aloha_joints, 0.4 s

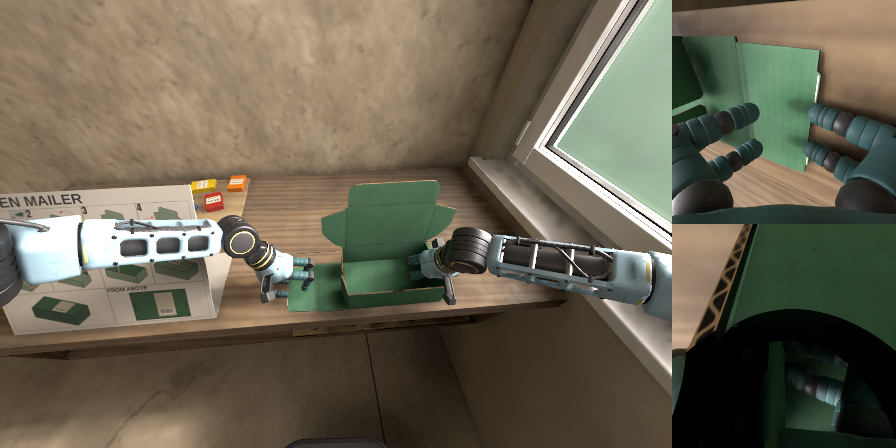R joints 85 61 -109 113 53 -55 -26, 507 -242 4, 44 2 -90, -5 100 0, 4, tips 19 -15 107, 19 5 106, -19 5 107, -19 -14 108. L joints 94 42 -118 101 104 -42 -37, 460 85 5, 3 -43 -90, -6 90 -44, 36, tips 18 26 110, 19 -26 111, -19 -26 111, -19 25 110. Torso joints 649. Base. Head -1 45. Camera 130 -1 552, 71 -2 -70, -2 -100 0
[1.634, 0.733, -2.066, 1.771, 1.821, -0.732, -0.646, 0.32, 0.018, 0.026, 0.110, 0.019, -0.026, 0.111, -0.019, -0.026, 0.111, -0.019, 0.025, 0.110, 1.475, 1.063, -1.898, 1.971, 0.926, -0.965, -0.460, 0.03, 0.019, -0.015, 0.107, 0.019, 0.005, 0.106, -0.019, 0.005, 0.107, -0.019, -0.014, 0.108, 0.649, 0.000, 0.000, 0.000, -0.021, 0.782]

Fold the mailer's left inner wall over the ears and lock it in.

[1.631, 0.695, -2.053, 1.754, 1.822, -0.735, -0.620, 0.33, 0.018, 0.026, 0.111, 0.019, -0.026, 0.111, -0.019, -0.027, 0.111, -0.019, 0.027, 0.111, 1.444, 1.063, -1.911, 1.968, 0.848, -0.925, -0.412, 0.00, 0.019, -0.009, 0.104, 0.019, -0.002, 0.100, -0.019, -0.003, 0.100, -0.019, -0.004, 0.100, 0.647, 0.000, 0.000, 0.001, -0.021, 0.782]
